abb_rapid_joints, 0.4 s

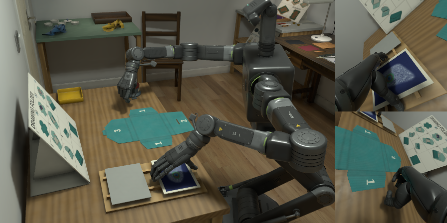R joints 88 18 -76 58 103 -69 -45, 610 -33 48, 0 0 -100, 19 98 0, 17, tips 17 24 106, 17 69 108, 6 44 74, -10 40 66, -22 39 60. L joints 94 104 -96 135 52 -63 65, 355 433 23, 2 -2 -100, -92 -39 -2, 96, tips 15 31 111, 21 -125 111, 4 -126 113, -13 -126 108, -29 -121 88. Torso joints 232. Base. Camera 294 1321 783, 9 -86 -50, -99 -11 2
T_ROB_R: MoveAbsJ [88.5,18.5,-75.8,57.6,103.2,-68.8,-44.7], vmax, fine, tool0;
T_ROB_R: g_MoveTo 17.2;
T_ROB_R: Set_thumb [17.4,24.4,106.2];
T_ROB_R: Set_index [17.0,69.2,107.5];
T_ROB_R: Set_middle [6.2,44.0,74.0];
T_ROB_R: Set_ring [-10.0,40.0,66.3];
T_ROB_R: Set_little [-21.5,38.9,59.9];
T_ROB_L: MoveAbsJ [94.0,103.8,-95.8,134.8,51.9,-63.5,64.5], vmax, fine, tool0;
T_ROB_L: g_MoveTo 96.0;
T_ROB_L: Set_thumb [14.9,31.5,111.0];
T_ROB_L: Set_index [21.0,-124.9,111.2];
T_ROB_L: Set_middle [3.9,-125.7,112.8];
T_ROB_L: Set_ring [-12.6,-125.7,108.5];
T_ROB_L: Set_little [-29.4,-121.3,87.9];
Set_torso [232.3];
Set_base [0.0,0.0,0.0];

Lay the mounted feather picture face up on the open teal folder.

T_ROB_R: g_MoveTo 17.6;
T_ROB_R: Set_thumb [17.4,24.2,106.3];
T_ROB_R: Set_index [16.8,69.2,107.4];
T_ROB_R: Set_middle [6.2,44.0,74.2];
T_ROB_R: Set_ring [-10.2,40.0,66.6];
T_ROB_R: Set_little [-21.2,38.7,60.2];
T_ROB_L: MoveAbsJ [93.4,103.7,-96.5,134.8,50.7,-62.7,65.3], vmax, fine, tool0;
T_ROB_L: Set_thumb [14.9,26.5,114.5];
T_ROB_L: Set_index [21.0,-119.9,115.2];
T_ROB_L: Set_middle [3.9,-119.2,116.8];
T_ROB_L: Set_ring [-12.6,-121.2,112.5];
T_ROB_L: Set_little [-28.4,-115.8,93.4];
Set_base [-0.1,0.1,0.0];
